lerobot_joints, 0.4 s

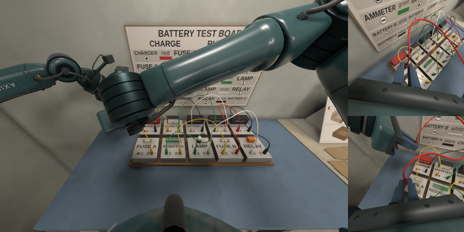R joints 122 2 -97 114 -109 67 88, 383 138 239, 61 35 -71, 54 -84 4, 11. L joints 104 61 -92 109 -80 53 -4, 517 169 234, 45 -53 -72, -79 -62 -4, 11. Torso joints 349. Base. Head 0 38. Camera 116 0 470, 79 0 -62, 0 -100 0
{"right_j1.pos": 121.7, "right_j2.pos": 2.1, "right_j3.pos": -97.3, "right_j4.pos": 113.5, "right_j5.pos": -109.5, "right_j6.pos": 67.5, "right_j7.pos": 88.3, "right_grip.pos": 10, "left_j1.pos": 103.6, "left_j2.pos": 61.0, "left_j3.pos": -91.9, "left_j4.pos": 109.4, "left_j5.pos": -79.7, "left_j6.pos": 53.2, "left_j7.pos": -4.0, "left_grip.pos": 10, "t1.pos": 349.0, "forward.pos": 0.0, "left.pos": 0.0, "turn_left.pos": 0.0, "pan.pos": 0.1, "tilt.pos": 38.1}

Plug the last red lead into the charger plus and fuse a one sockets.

{"right_j1.pos": 111.2, "right_j2.pos": -4.6, "right_j3.pos": -110.1, "right_j4.pos": 115.1, "right_j5.pos": -133.6, "right_j6.pos": 67.4, "right_j7.pos": 108.3, "right_grip.pos": 0, "left_j1.pos": 91.5, "left_j2.pos": 61.9, "left_j3.pos": -98.3, "left_j4.pos": 111.6, "left_j5.pos": -91.4, "left_j6.pos": 34.1, "left_j7.pos": -1.0, "left_grip.pos": 0, "t1.pos": 349.6, "forward.pos": 0.0, "left.pos": 0.0, "turn_left.pos": 0.0, "pan.pos": 0.1, "tilt.pos": 37.9}
